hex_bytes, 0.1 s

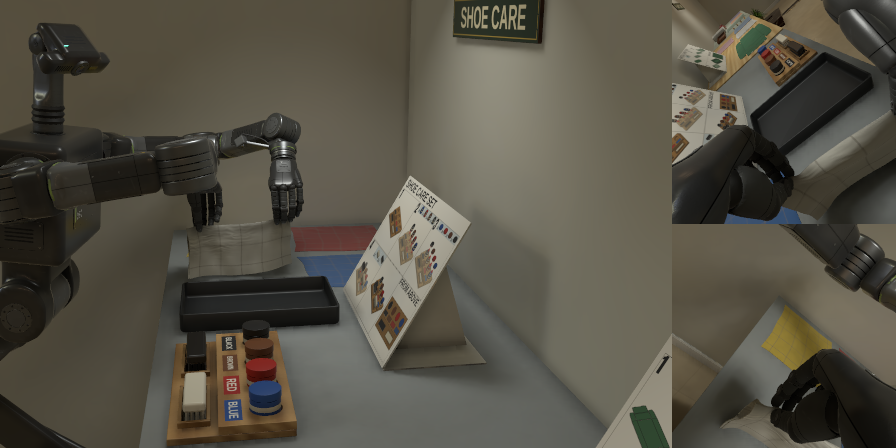R -320 469 1773, 0 100 3, -14 -3 99, 0, tips 14 39 125, 21 54 126, 5 55 125, -12 49 122, -27 51 110. L -134 458 1800, 0 100 -1, -11 1 99, 0, tips 16 -48 120, 20 -60 125, 4 -56 124, -12 -54 122, -28 -55 109. Base. Camera 602, 0 25 97, 100 0 0

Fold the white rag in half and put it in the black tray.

8007FE7E1800800800FFF8008008008008008007F37F680E8008008008008008008008037E5800800800FFF800800800800800800800800800800800800800800800800800800
